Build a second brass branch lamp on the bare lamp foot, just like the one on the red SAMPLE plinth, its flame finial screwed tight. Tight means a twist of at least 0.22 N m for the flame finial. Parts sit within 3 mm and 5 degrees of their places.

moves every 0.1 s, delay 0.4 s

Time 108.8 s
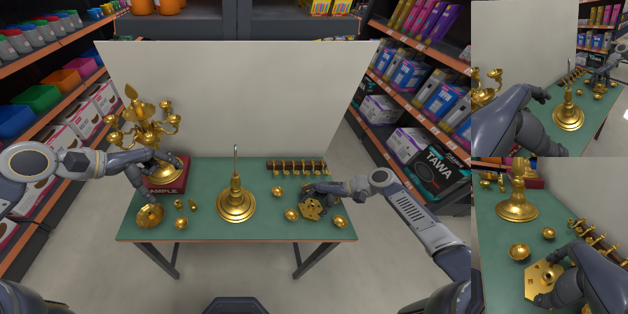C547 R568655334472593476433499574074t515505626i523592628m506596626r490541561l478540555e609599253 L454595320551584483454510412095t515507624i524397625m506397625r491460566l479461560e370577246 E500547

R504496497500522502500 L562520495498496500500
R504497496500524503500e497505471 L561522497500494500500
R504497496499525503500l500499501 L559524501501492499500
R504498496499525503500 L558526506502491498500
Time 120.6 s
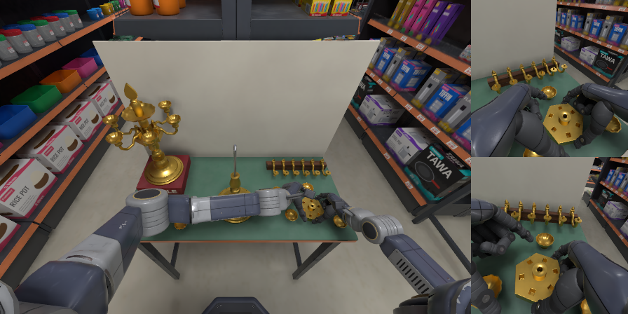C547 R571660333455588516533500594055t515499625i514593625m506545563r490542556l478541551e604603224 L557650334560579486477500403072t515512623i515394624m506456574r491460566l479461560e443602303 E500547

R498499495500495500500
R498500496500496500500
R498500497
hold
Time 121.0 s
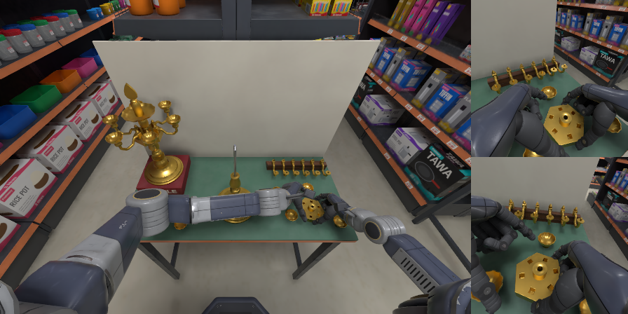C547 R571660332454587514528500596055t516500625i514594625m506545563r490542556l478541551e607600225 L557650334560579486477500403072t515512623i515394624m506456574r491460566l479461560e443602303 E500547

hold
hold
Rt499532499i504463498r499501499l500501500
hold
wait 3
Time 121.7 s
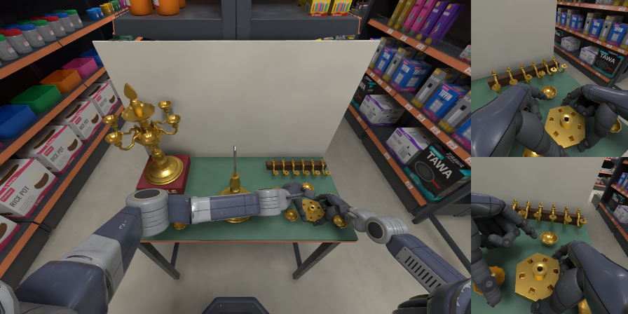C547 R571660331453587512524499597055t516500625i514594625m506545563r490542556l478541551e609597226 L557650334560579486477500403072t515512623i515394624m506456574r491460566l479461560e443602303 E500547

hold
hold
Rt498532498i503463497
hold
hold
R498499498
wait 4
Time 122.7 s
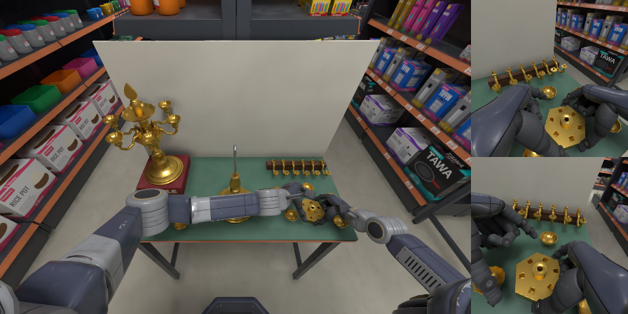C547 R571660331453587512524500597054t516500625i515595625m506545563r489543556l478542551e609597226 L557650334560579486477500403072t515512623i515394624m506456574r491460566l479461560e443602303 E500547

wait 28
L500500499
L505506498
L510512498500502499500
L510515498e512500500
L506514498500501500500
L503508498500501500500
hold
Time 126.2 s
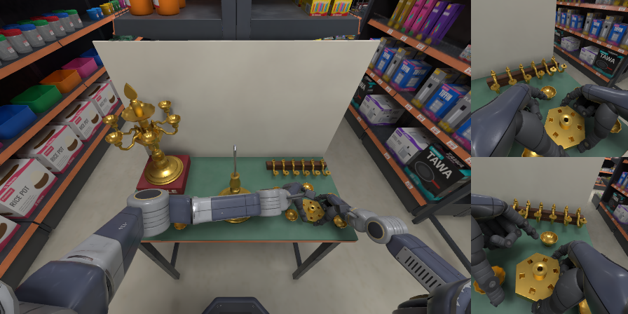C547 R571660331453587512524500597054t515500625i515595625m506545563r489543556l478542551e609597226 L559651334560579486477500403072t515512623i515394624m506456574r491460566l479461560e444602303 E500547

Rt499531499i503462497
hold
hold
hold
